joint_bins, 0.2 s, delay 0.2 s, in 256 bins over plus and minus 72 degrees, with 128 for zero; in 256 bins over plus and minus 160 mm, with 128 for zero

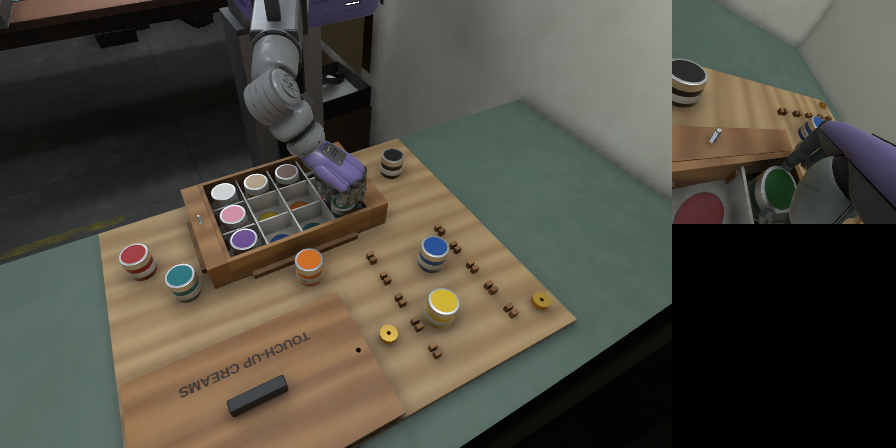R joints 26 77 86 38 -68 -83, 616 -155 871, 1 0 -100, 72 70 0, 21, tips 15 18 122, 16 75 123, 7 33 70, -8 28 65, -17 31 56. Torso joints 700. Base. Camera 1060 -397 1384, -59 30 -75, 45 89 0

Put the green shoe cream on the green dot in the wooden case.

128 128 128 128 128 128 62 128 126 128 128 130 128 128 128 128 128 128 128 128 128 128 128 128 128 128
